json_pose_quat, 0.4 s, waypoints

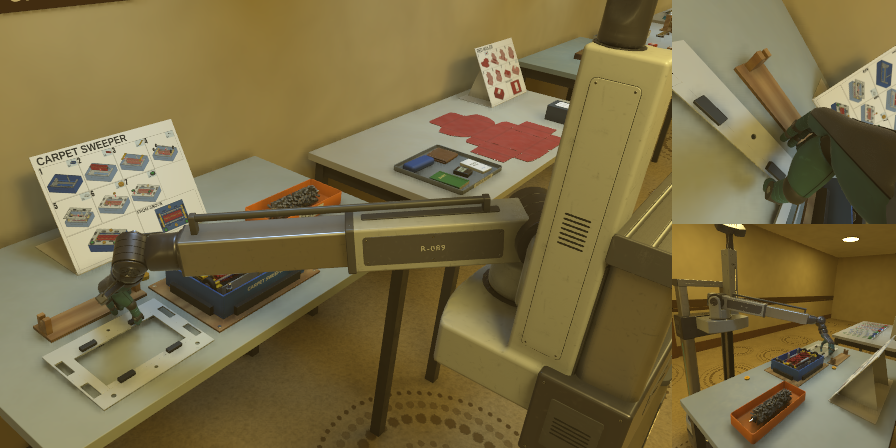R 742 438 28, -9 -26 -96, 99 2 -10, 58, tips 15 11 122, 21 84 123, 4 84 123, -13 85 119, -28 86 105. Base. Camera -285 1101 912, 52 -71 -48, -78 -62 8
{"arm": {"position": [0.742, 0.438, 0.028], "rotation": [0.058, 0.687, 0.713, -0.126], "gripper": 0.058, "thumb": [0.015, 0.011, 0.122], "index": [0.021, 0.084, 0.123], "middle": [0.004, 0.084, 0.123], "ring": [-0.013, 0.085, 0.119], "little": [-0.028, 0.086, 0.105]}, "base": [0.000, 0.000, 0.000]}

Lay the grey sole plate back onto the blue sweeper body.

{"arm": {"position": [0.742, 0.439, 0.016], "rotation": [0.060, 0.686, 0.714, -0.124], "gripper": 0.056, "thumb": [0.015, 0.013, 0.122], "index": [0.021, 0.082, 0.123], "middle": [0.004, 0.082, 0.123], "ring": [-0.013, 0.083, 0.119], "little": [-0.028, 0.084, 0.106]}}
